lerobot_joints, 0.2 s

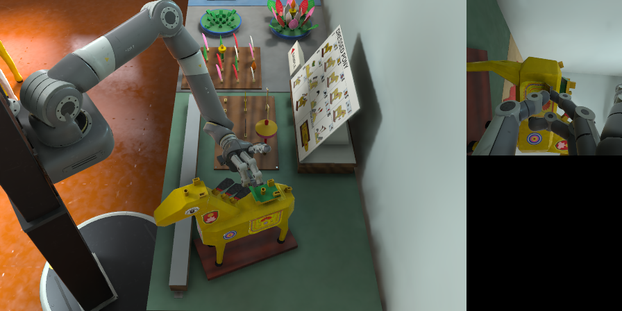R joints -18 80 -29 103 -91 78 147, 462 -355 189, -15 -99 7, 5 6 100, 0, tips 0 -2 172, 30 126 156, 0 17 180, -30 -14 139. Torso joints 825. Base. Camera -23 -949 1266, 35 52 -78, 82 -57 -1
{"j1.pos": -17.5, "j2.pos": 80.0, "j3.pos": -29.3, "j4.pos": 103.0, "j5.pos": -90.7, "j6.pos": 78.4, "j7.pos": 146.6, "grip.pos": 0, "thumb_x.pos": 0.0, "thumb_y.pos": -1.8, "thumb_z.pos": 172.0, "index_x.pos": 30.3, "index_y.pos": 126.0, "index_z.pos": 155.5, "middle_x.pos": 0.0, "middle_y.pos": 17.0, "middle_z.pos": 179.7, "ring_x.pos": -30.3, "ring_y.pos": -13.7, "ring_z.pos": 139.5, "t1.pos": 824.9, "forward.pos": 0.0, "left.pos": 0.0, "turn_left.pos": 0.0}

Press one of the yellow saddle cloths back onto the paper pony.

{"j1.pos": -17.5, "j2.pos": 80.1, "j3.pos": -29.2, "j4.pos": 103.7, "j5.pos": -91.8, "j6.pos": 77.9, "j7.pos": 148.6, "grip.pos": 0, "thumb_x.pos": 0.0, "thumb_y.pos": -0.7, "thumb_z.pos": 171.7, "index_x.pos": 30.3, "index_y.pos": 125.9, "index_z.pos": 155.7, "middle_x.pos": 0.0, "middle_y.pos": 11.2, "middle_z.pos": 177.5, "ring_x.pos": -30.3, "ring_y.pos": -12.5, "ring_z.pos": 140.9, "t1.pos": 826.0, "forward.pos": 0.0, "left.pos": 0.0, "turn_left.pos": 0.0}
